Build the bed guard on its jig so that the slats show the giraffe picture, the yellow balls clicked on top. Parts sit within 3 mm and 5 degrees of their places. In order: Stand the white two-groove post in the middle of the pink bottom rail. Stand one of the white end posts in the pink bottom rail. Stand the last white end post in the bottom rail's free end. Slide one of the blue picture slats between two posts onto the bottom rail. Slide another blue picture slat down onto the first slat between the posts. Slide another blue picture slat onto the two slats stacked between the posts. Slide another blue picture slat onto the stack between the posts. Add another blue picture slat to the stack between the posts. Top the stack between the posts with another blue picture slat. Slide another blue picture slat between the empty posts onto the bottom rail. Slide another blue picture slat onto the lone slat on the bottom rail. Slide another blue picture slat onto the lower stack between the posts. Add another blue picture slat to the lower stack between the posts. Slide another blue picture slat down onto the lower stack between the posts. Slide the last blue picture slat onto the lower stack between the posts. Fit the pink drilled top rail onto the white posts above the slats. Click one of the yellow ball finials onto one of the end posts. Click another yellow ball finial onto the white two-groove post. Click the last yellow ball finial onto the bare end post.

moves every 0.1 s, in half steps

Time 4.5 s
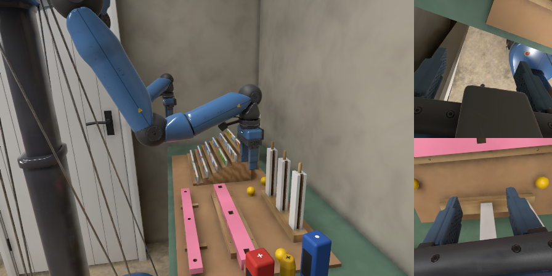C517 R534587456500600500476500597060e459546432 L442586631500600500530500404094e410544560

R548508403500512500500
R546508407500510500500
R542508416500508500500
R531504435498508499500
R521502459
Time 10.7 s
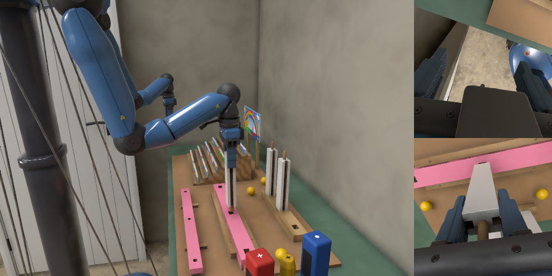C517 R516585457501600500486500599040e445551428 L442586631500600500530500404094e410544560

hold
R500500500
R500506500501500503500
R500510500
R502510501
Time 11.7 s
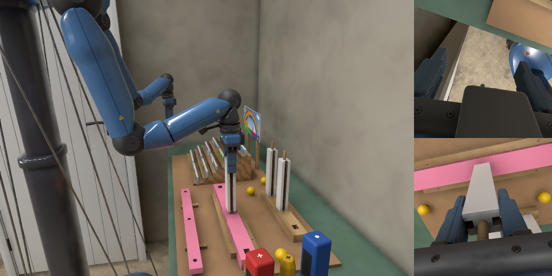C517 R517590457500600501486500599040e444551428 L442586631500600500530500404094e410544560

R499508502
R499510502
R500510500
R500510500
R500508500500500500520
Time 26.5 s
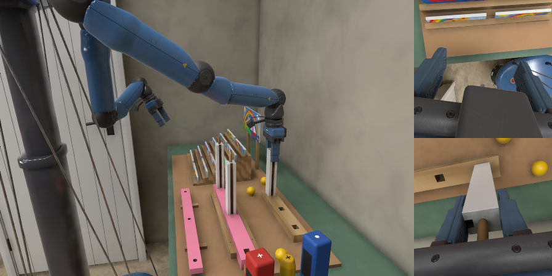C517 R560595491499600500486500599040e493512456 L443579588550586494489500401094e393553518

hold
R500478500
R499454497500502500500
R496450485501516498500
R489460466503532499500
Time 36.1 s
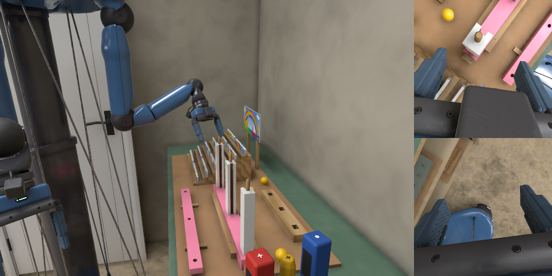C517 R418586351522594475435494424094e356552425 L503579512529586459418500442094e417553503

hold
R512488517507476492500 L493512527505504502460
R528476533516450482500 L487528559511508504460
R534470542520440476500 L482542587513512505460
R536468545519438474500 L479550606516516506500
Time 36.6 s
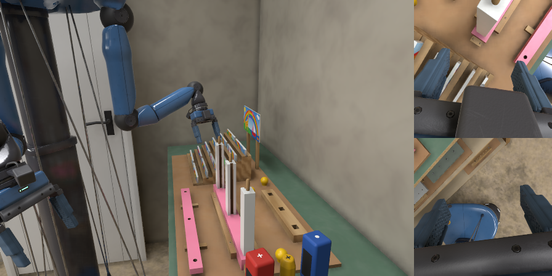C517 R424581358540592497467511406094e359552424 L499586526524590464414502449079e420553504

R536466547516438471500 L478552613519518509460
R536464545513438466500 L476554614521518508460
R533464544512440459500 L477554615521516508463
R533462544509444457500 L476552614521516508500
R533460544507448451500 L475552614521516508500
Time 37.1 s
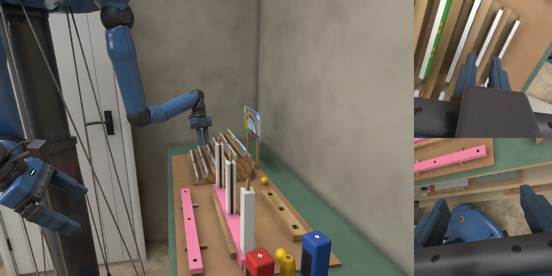C517 R433570371561571535529521407094e363553419 L493601558512597477407503464020e430553513

R532460543505452447500 L475552616519516507500
R530460543501456445500 L478552617519518507500
R530460542500460441500 L478552617521518508500
R529458540500466436500 L478550613521516508500
R529458540498472433500 L479546606520516506500
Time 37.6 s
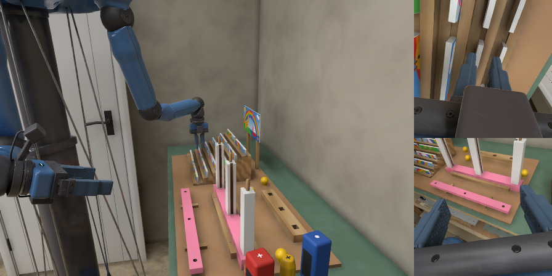C517 R442559383572531562567492426094e365553417 L486616589502600493402501480020e438549527

R528458538496476432500 L485536584516512506500
R524458535497480434500 L490524555511508504500
R520464530497484440500 L497510528507504501500
R517472523498490451500 L499502507
R510484513498494472500
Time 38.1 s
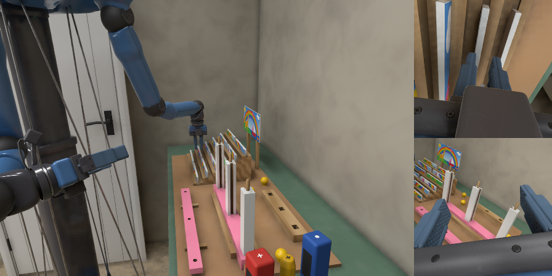C517 R448550391569494573562453437094e365553416 L484620599500600499401500485020e441546534

R502494504500498491500
hold
hold
hold
hold
hold
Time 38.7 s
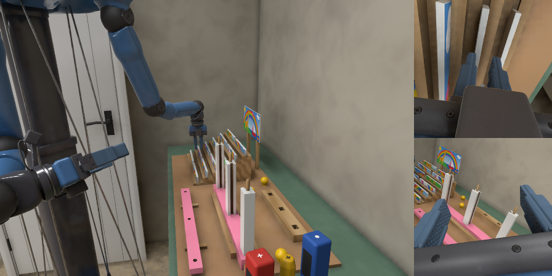C517 R448549391568493573562452438094e365553416 L484620599500600499401500485020e441547534

R501502497
hold
hold
hold
L508518503
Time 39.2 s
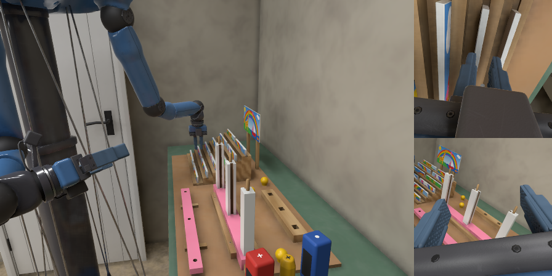C517 R448550391568493573562452438094e365553415 L484621599500600499401500485020e441547534

L514538502500502500500
L512542501
L505534502
L501520502
L500508500
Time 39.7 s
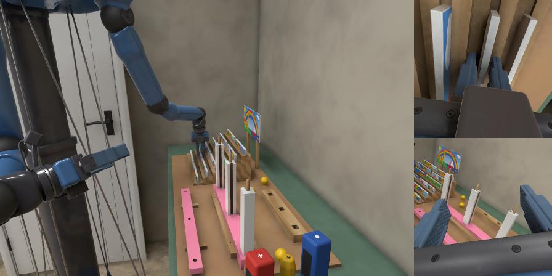C517 R448550391568493573562452438094e365553415 L486630600500600499401500486020e444544538

hold
hold
L500500500500500500480
hold
hold
hold
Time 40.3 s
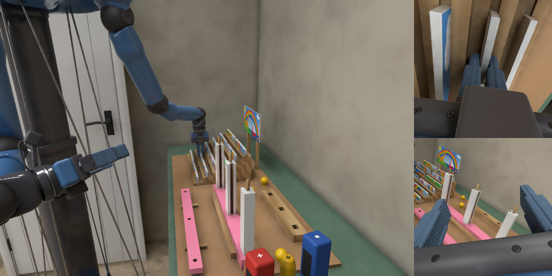C517 R448550391568493573562452438094e365553415 L486630600500600499401500486009e444544538

hold
hold
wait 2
L500468500
L504438494
L516428467
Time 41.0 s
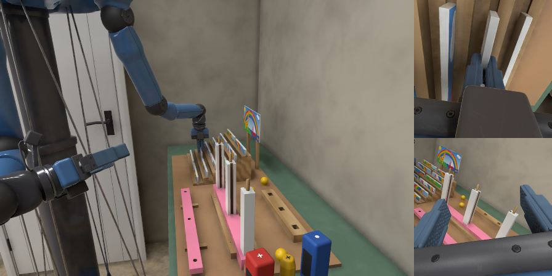C517 R448550391568493573562452438094e365553415 L487623599500600500401500486008e443546535

L530430436500500500500
L545436414
R499500498 L554444399
L556448394
L555450397
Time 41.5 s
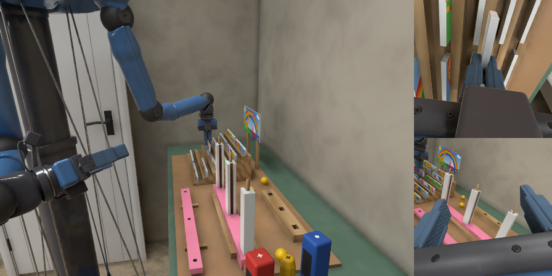C517 R448550391568493573562452437094e365553415 L499606576500600500401500486008e440550522

L555450397
L553450393
L549452390
L545456386
L539464382
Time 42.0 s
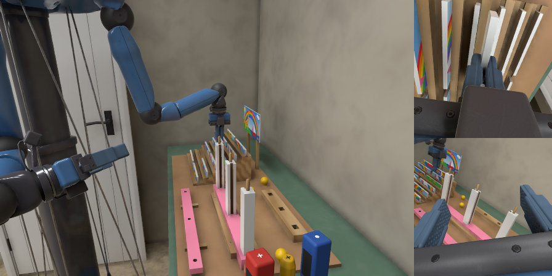C517 R448550391568493573562452438094e365553416 L513593547500600500401500486008e442551514

L534470380
L528476376
L522480374
L520482373
L520482373
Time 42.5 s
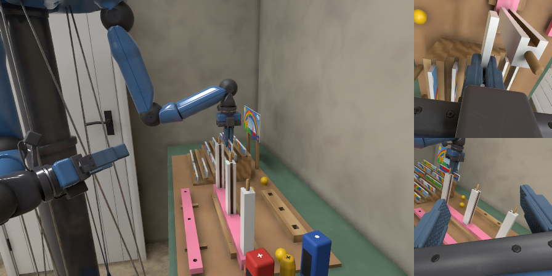C517 R448550391568493573562452438094e365553415 L521587513500600500401500486008e444551507

L520484373
L519484371
L517484372
L518484374
L519484371
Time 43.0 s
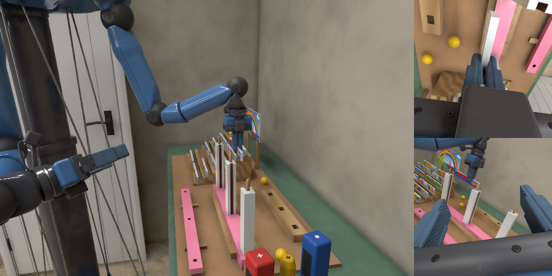C517 R448550391568493573562452438094e365553415 L526582478500600500401500486008e452548497

L519482371
L517482372
L518484374
L520484377
L517484385
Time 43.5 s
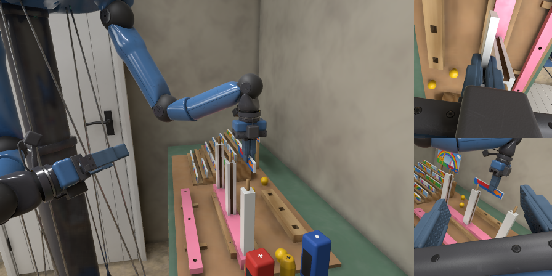C517 R448550391568493573562452438094e365553416 L530578446500600500401500486008e464539481

L511488412
L508492444
L506494469
L502496484
L499498494
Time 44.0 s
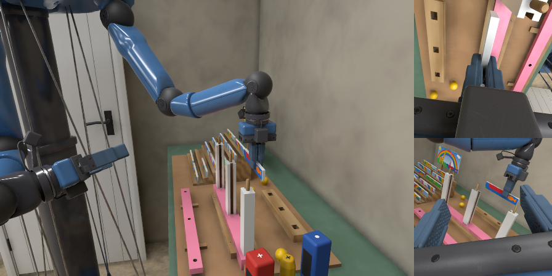C517 R448550391568493573562452438094e365553415 L533576428500600500401500486008e469533473

hold
hold
L476504495
L454506490
L450506492
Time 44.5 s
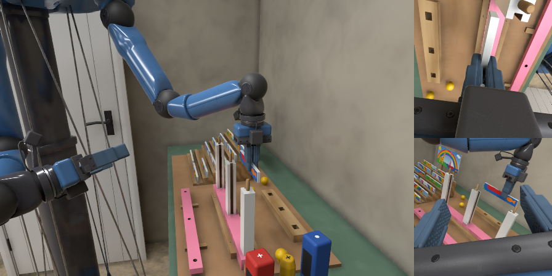C517 R448550391568493573562452438094e365553415 L530577427500600500401500486008e465536473

L456506494500500500500
L472510495
L488512497
L498514501
L501514502
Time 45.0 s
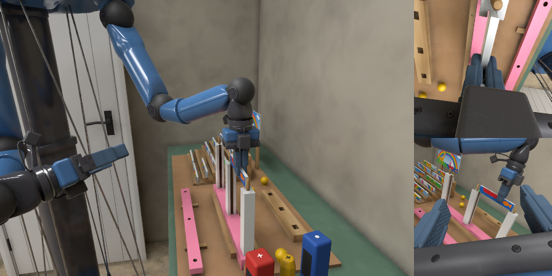C517 R448550391568493573562452438094e365553415 L522579426500600500401500486008e461539475

hold
hold
hold
hold
L500530500
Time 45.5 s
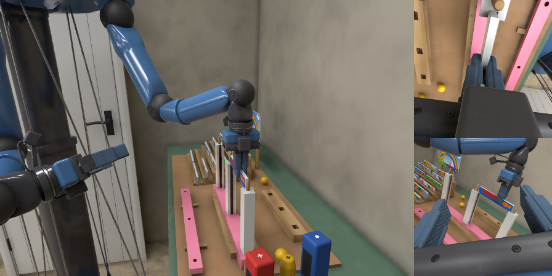C517 R448550391568493573562452438094e365553415 L522581426500600500401500486008e460539475

L500562500
L500580500
L500588500
L500594500
L500592500
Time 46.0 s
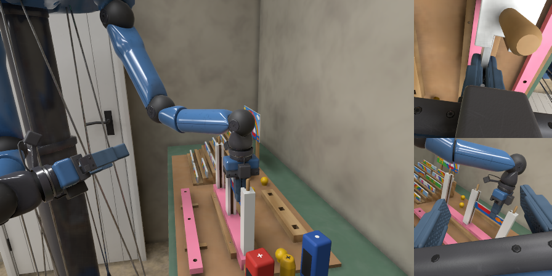C517 R448550391568493573562452438094e365553415 L522600426500600500401500486008e459540476

L499592498
L499590498
L500572500
L500554500
L500536500
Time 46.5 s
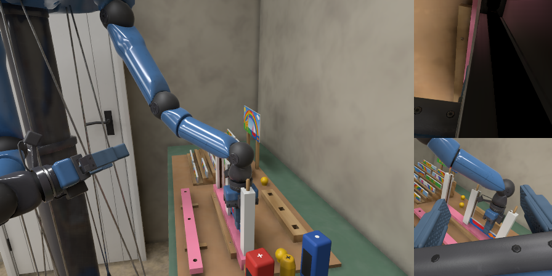C517 R448550391568493573562452438094e365553416 L522625426500600500401500486008e464536472

L500522500499500498512
L498510501
L498502501500500500500
hold
hold
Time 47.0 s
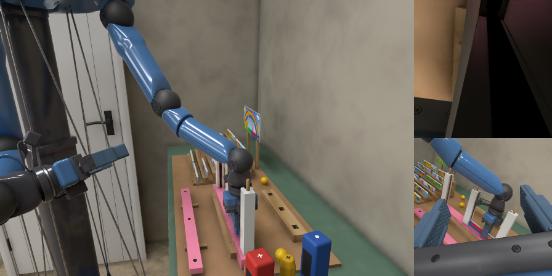C517 R448550391568493573562452438094e365553415 L521628426501600500401501486020e465535471

hold
hold
hold
L500474500
L493448499
L461444500
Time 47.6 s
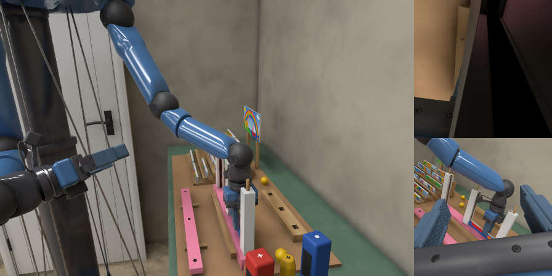C517 R448550391568493573562452438094e365553415 L521623425501600499401501486020e462538473

L425448503
L402450516
L400454536501500502500
L427466572500500504500
L456478603498500505500
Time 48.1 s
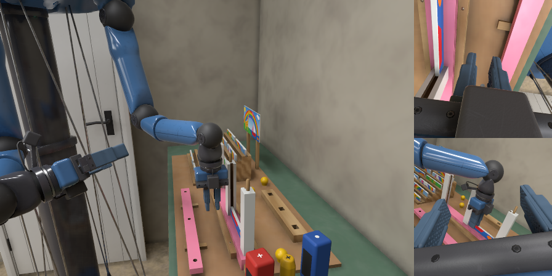C517 R448550391568493573562452438094e365553415 L499610434500600499401500486020e440550489

L473486620499500507500
L480488623501500506500
L482488622500500504500
L480488623500500504500
L480488623502500504500
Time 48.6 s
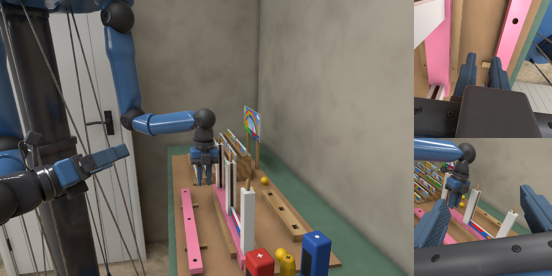C517 R448550391568493573562452438094e365553415 L494606464496600497401496486020e424553504

L481490625502500505500
L481490625501500506500
L483488624500500504500
L486490625502500504500
L488492626502500504500
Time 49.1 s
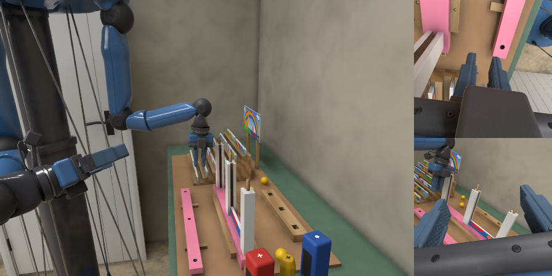C517 R448550391568493573562452438094e365553415 L489603497492600496401491486020e414553506

L497500624
L511508622502500499500
L528522617505500496500
L545534611506500493500
L556542604505500491500
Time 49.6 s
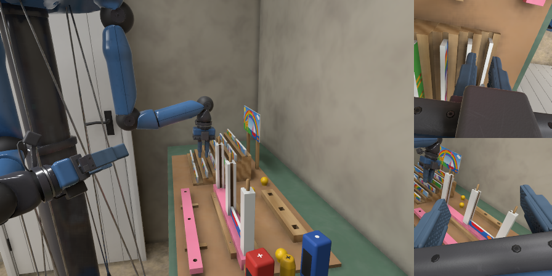C517 R448550391568493573562452438094e365553415 L493607533494600497401493485020e423553506

L557542593504500489500
L545532572505500491500
L530522548504500494500
L515510524
L503502507
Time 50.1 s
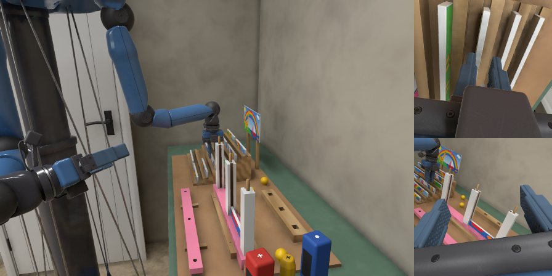C517 R448550391568493573562452438094e365553415 L504614550500600499401500485020e434552512

hold
hold
L507520501
L512540503499502498500
L508542503
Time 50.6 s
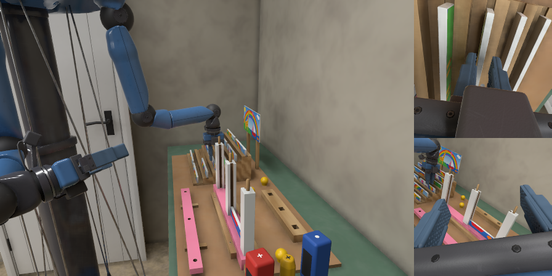C517 R448550391568493573562452438094e365553415 L505619550500600499401500486020e435552513

L503536501
L500522500
L500508500
hold
hold
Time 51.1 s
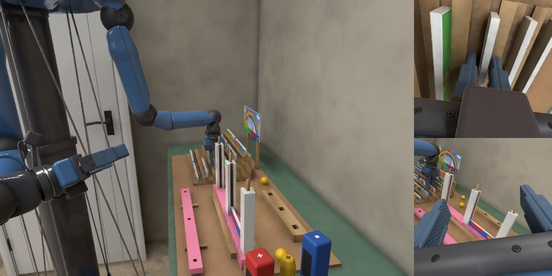C517 R448550391568493573562452438094e365553415 L505624550501600499401501486020e436552513

L500500500500500500480
hold
hold
hold
hold
hold
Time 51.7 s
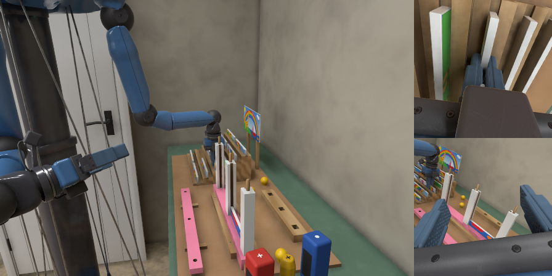C517 R448550391568493573562452438094e365553415 L505624550501600499401500486008e436552513

hold
hold
L500470500
L504438498
L525420491
L546416480
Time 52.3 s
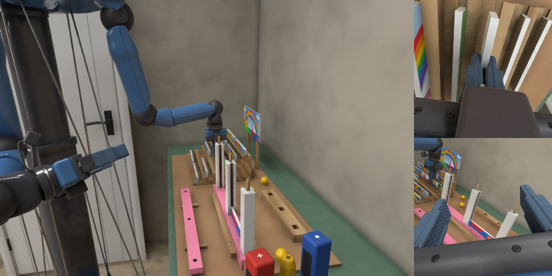C517 R448550391568493573562452438094e365553415 L509611549501600499401501486008e436552513

L564418462
L569426443
L552444415
L532462391
L517472381
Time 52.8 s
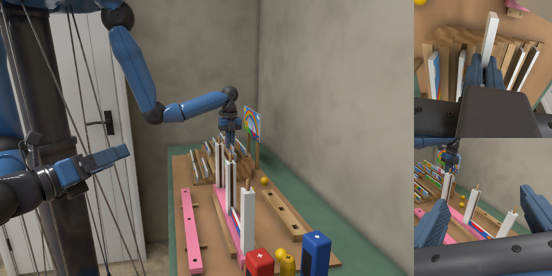C517 R448550391568493573562452438094e365553415 L523595527501600500401500486008e445550511

L511474377
L511478377
L512478376
L513478378
L513478378
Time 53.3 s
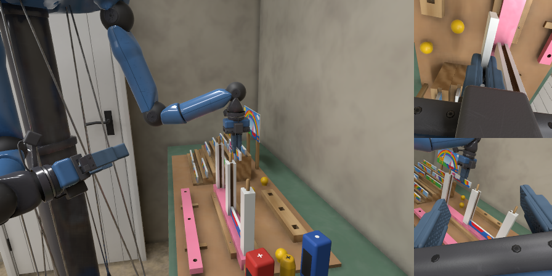C517 R448550391568493573562452438094e365553415 L526588493501600500401501486008e448549503

L513478378
L512478376
L511478377
L511476379
L513476378
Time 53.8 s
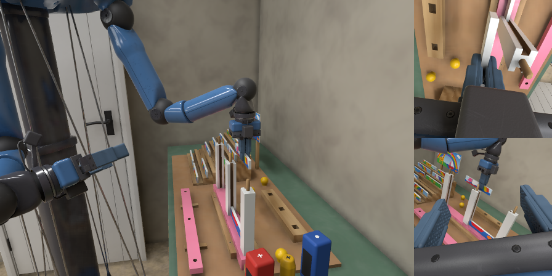C517 R448550391568493573562452438094e365553416 L529582462501600500401501486008e458545491

L513478378
L511478383
L512478394
L508482420
L505488447
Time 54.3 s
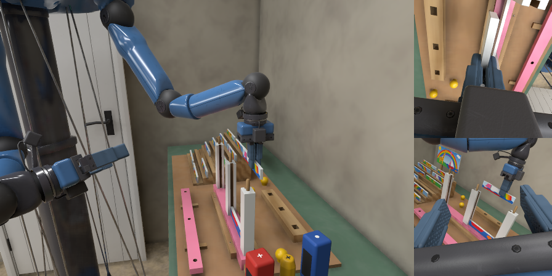C517 R448550391568493573562452437094e365553416 L533577431501600500401500486008e467535475

L503494472
L502496486
hold
hold
L500500500
